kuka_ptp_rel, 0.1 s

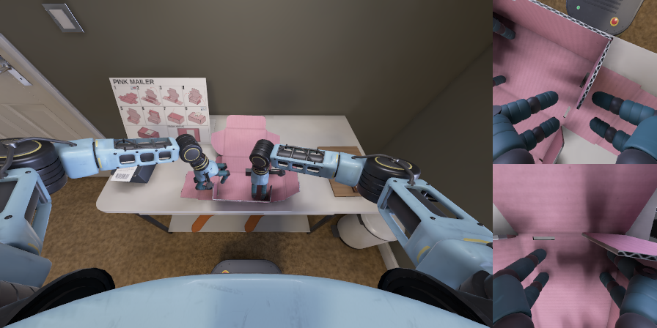R joints 63 22 -91 87 65 -78 -110, 441 -49 16, 0 0 -100, -100 4 0, 79, tips 18 -45 131, 19 50 131, -19 43 131, -19 -46 131. L joints 80 43 -109 100 86 -54 -11, 442 122 45, -1 -24 -97, -38 90 -22, 36, tips 19 26 111, 19 -26 111, -19 -26 110, -19 26 111. Torso joints 697. Base. Head 0 55. Camera 123 1 637, 57 0 -82, 0 -100 0

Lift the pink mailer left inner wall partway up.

R: GRIP(80.7)
L: PTP_REL {A1 0.92, A2 1.17, A3 0.54, A4 2.05, A5 0.16, A6 -1.14, A7 0.79}
L: GRIP(36.4)
